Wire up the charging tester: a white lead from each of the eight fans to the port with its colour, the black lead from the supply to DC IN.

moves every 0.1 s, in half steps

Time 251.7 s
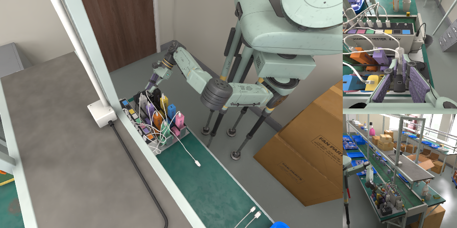C556 R472685416442570459441500581011e542632359

hold
R499504498
R499514498
R501524502
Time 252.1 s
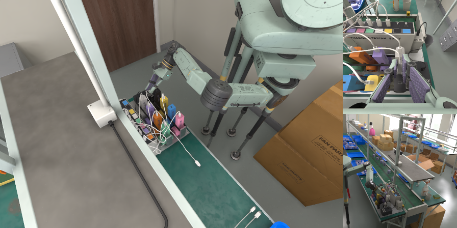C556 R472687416443571459441500581011e542632358

R508516507
R517500513
R522490516
R527490520
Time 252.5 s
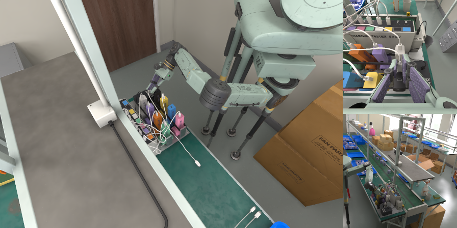C556 R475688418442569458441499581011e541633359

R526486518
R517482513500502497500
R515480511
R515486511500500500500
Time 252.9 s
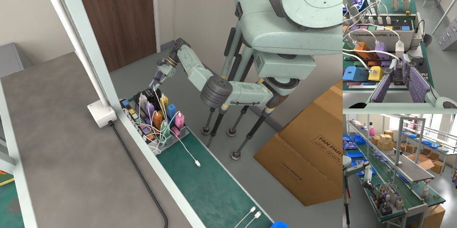C556 R478684420442570459442500581011e542631360

R513496511
R510504507498500501500
R508504504
hold
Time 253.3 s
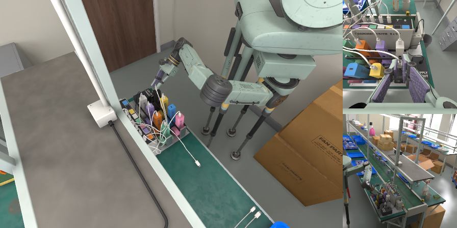C556 R480685422441569458442500581011e541630361

hold
hold
R502504503501500504500
R504506505501502509500
R504510505
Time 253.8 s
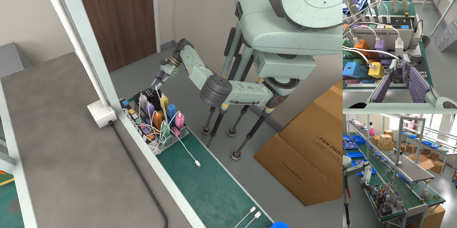C556 R481685422439567459442497582011e541630361

R501510502
R500510500
R500510500
R500510500
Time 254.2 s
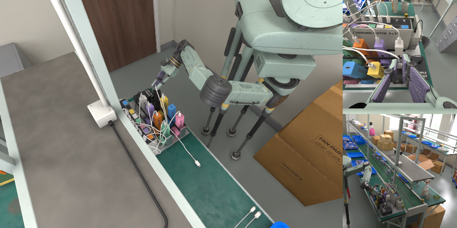C556 R481686422438567459442497582011e541631361

hold
R500510500
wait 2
R500518500
R500526500
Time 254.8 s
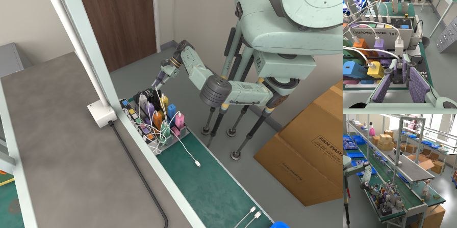C556 R481687422438566458442497581011e541631361

R500532500
R500532500502500496500
hold
hold
R499516498
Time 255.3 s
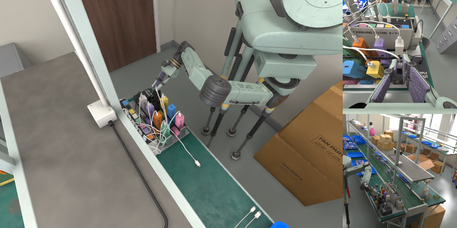C556 R481688422437565458442497581011e541632362

R499502498
R499500498
R500498500
hold
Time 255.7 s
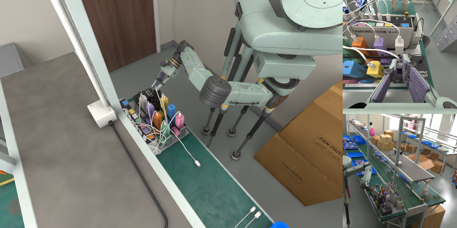C556 R481688422439568459442497581011e541632361

hold
R500502500
R500504500500500500510
R499504498500500500509
hold
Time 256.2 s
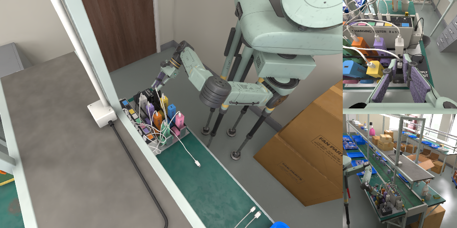C556 R481688422439567459442497581018e541632361

hold
hold
hold
R511488509
R523474515
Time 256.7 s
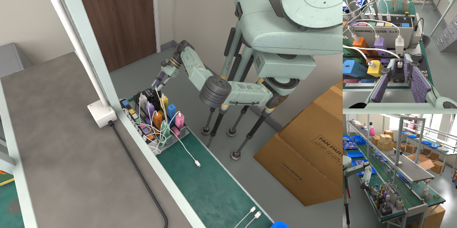C556 R482687423439568459442497582020e541631361

R533458518500504500500
R537446513500506497500
R540436498502514493500
R542434479505520489500
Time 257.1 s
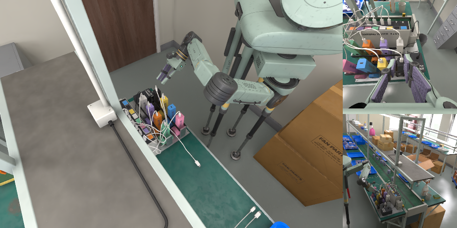C556 R490675424438570464448498586020e544626359

R543438451508526487500
R544450428508530484500e567508382
R545466410507532482500e576530370
R547480401504534482500e584546371
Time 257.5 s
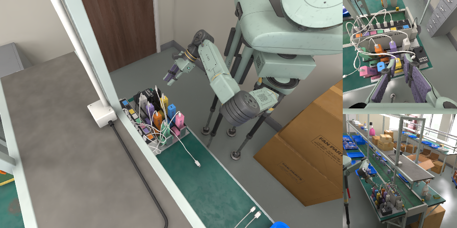C556 R499666409440578481468498595020e558626337

R546490397504534482500e590558379
R546496394503534480500e592568393
R545500395501534482500e594570409
R545502395501534482500e590574424
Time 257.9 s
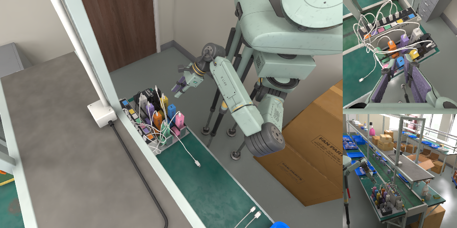C556 R509665388447585497492498600020e577639315

R545506395499534481500e584572439
R543514396497532480500e579568452
R545524395497534480500e589550459
R544532398497534480500e595534467
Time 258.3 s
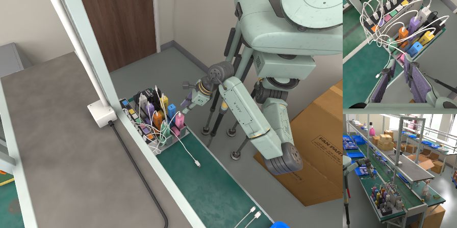C556 R518668367460591508516499599020e595653304

R542544405494534482500e581530478
R541556410493534480500e580522484
R537566418493534480500e563522488
R535572422491534481500e557514493
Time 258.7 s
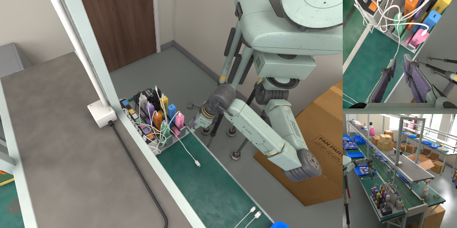C556 R526680349475596512539499592020e611658300

R531580430490534483500e549510496
R530586433488534484500
R530588439488532484500
R527592443487532485500e530504500
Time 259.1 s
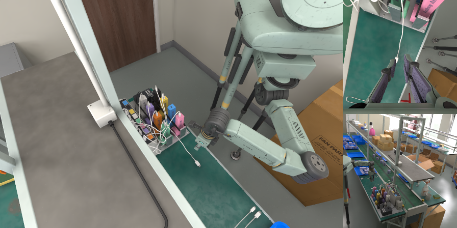C556 R533698336489599509560500580020e620663300

R523594451487532485500e524494499
R523594456488530487500
R516592471490526490500
R510584480490520493500
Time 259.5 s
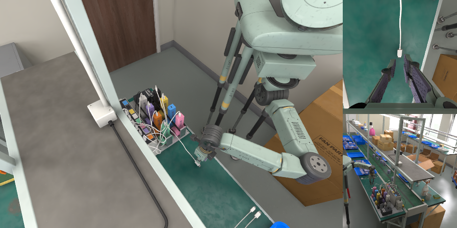C556 R537717328499600502575499566020e623665300

R506550491493512498500
hold
R500500500500500500500
hold
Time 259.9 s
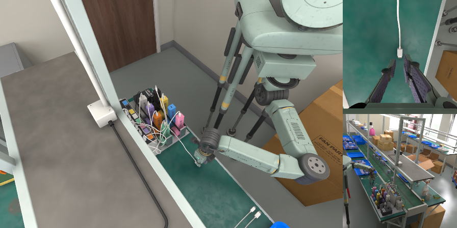C556 R537722327500600501577500563020e624667300

R497502502
R489518513
R481536524
R479544525
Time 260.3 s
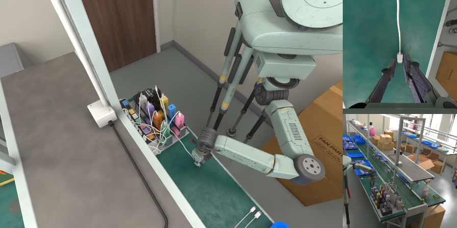C556 R534727330500600501577500563020e621669300

R483542520
R491532511500498500500
R496526505
R498518501
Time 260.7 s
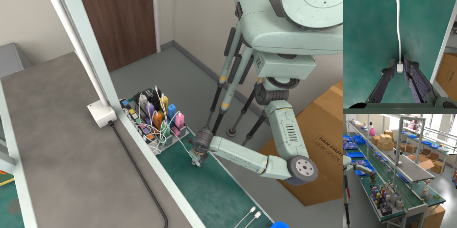C556 R533733332500600501577500564020e617672300

R500512500
hold
R500502500
hold
R500502500500500500490
R500502500500500500490
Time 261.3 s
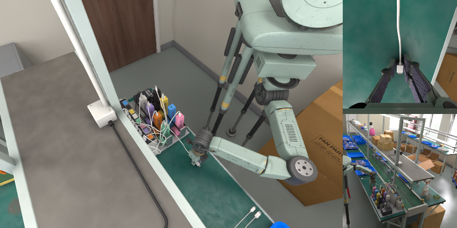C556 R533734332500600500577500564020e617673300

R500502500500500500490
R500502500500500500492
R500502500500500500492
R500502500500500500492
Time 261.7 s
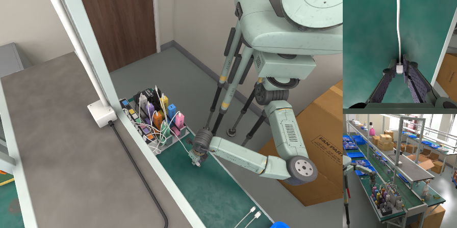C556 R533734332500600500577500564015e617673300

hold
hold
hold
hold
R496456498502494503500
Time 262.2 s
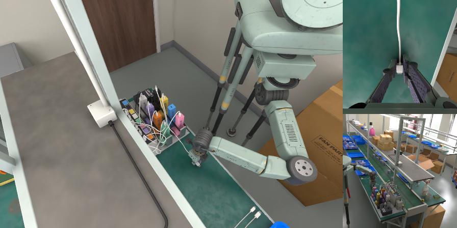C556 R533734332500600500577500564015e617673300

R492410496506488505500e506468498
R487384492508482507500e504462499
R481386491509476509500
R473388487510472510500
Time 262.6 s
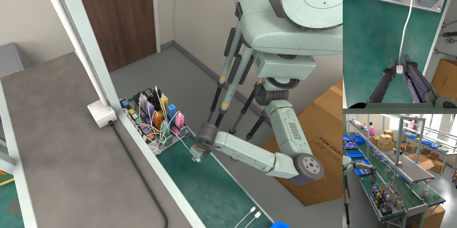C556 R530713331494600504568501573015e618666300

R471392487510472510500
R469390485509472513500
R468390486509470513500
R463390490508468514500
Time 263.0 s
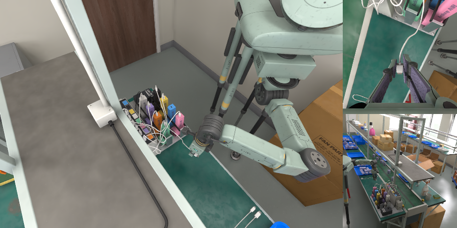C556 R524691328485598509552500586015e617656300

R458394496508470514500
R449402508506470515500
R440414519506470515500e458458511
R427430536505468516500e448462513
